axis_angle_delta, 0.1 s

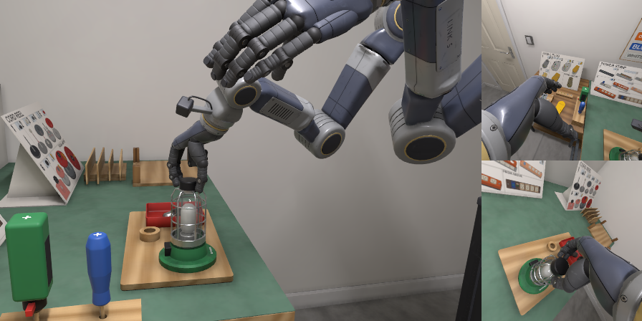R 531 -217 186, -1 0 -100, 57 -82 -1, 46, tips 15 17 124, 23 77 126, 6 79 126, -10 41 63, -21 38 58. L 500 106 423, 42 -47 -78, -80 -59 -7, 96, tips 15 12 123, 21 -106 124, 4 -106 125, -13 -107 122, -28 -104 102. Base. Camera 623 548 423, -25 -94 -23, -97 24 5

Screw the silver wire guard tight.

right position: 0.1 0.0 0.2; rotation: 0.00 0.00 1.00 15.9; gripper: 4.5; thumb: 0.0 0.0 0.0; index: 0.0 0.0 0.0; middle: 0.0 -0.2 0.0; ring: 0.0 0.0 0.1; little: 0.0 0.0 0.1
left position: 0.0 0.1 0.0
base: 0.0 0.0 0.0
